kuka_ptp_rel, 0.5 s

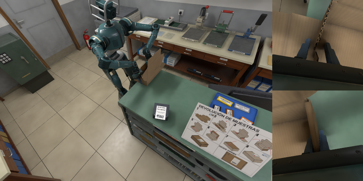R joints 95 32 -125 111 49 -60 97, 475 -139 874, 46 -3 -89, 0 -100 4, 11. L joints 83 33 -111 111 45 -67 93, 467 107 870, 46 -1 -89, -1 -100 1, 40. Torso joints 432. Base. Camera 1019 -816 1786, -44 47 -76, 80 59 -10

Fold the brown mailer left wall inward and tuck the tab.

R: PTP_REL {A1 0.89, A2 0.62, A3 0.64, A4 1.05, A5 1.19, A6 -0.71, A7 -0.89}
R: GRIP(1.1)
L: PTP_REL {A1 4.90, A2 4.67, A3 2.83, A4 11.36, A5 3.06, A6 -5.30, A7 2.17}
